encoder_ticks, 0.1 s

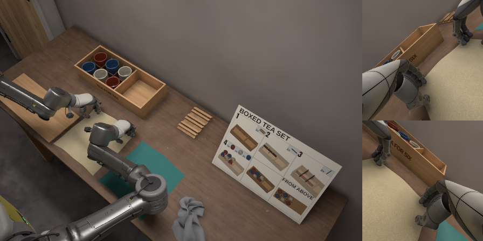R joints 75 32 -87 109 35 -74 93, 633 42 17, 3 1 -100, 98 19 3, 32, tips 15 28 134, 25 76 135, 7 76 135, -11 74 131. L joints 77 71 -104 121 29 -46 89, 628 249 18, 3 0 -100, -99 16 -3, 30, tips 15 -28 134, 25 -74 135, 6 -75 135, -11 -75 131. Torso joints 635. Base. Camera 220 -686 1300, 42 38 -83, 65 -76 -2
2900,2414,1055,3284,2441,1201,3104,32,15,28,134,25,76,135,7,76,135,-11,74,131,2922,2860,870,3425,2380,1522,3060,30,15,-28,134,25,-74,135,6,-75,135,-11,-75,131,635,0,0,2048

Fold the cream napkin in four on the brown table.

2899,2414,1055,3284,2440,1201,3104,31,15,30,133,25,77,135,6,76,135,-11,74,131,2922,2860,870,3425,2381,1522,3060,29,15,-29,133,25,-73,135,6,-75,135,-11,-74,131,635,0,0,2048
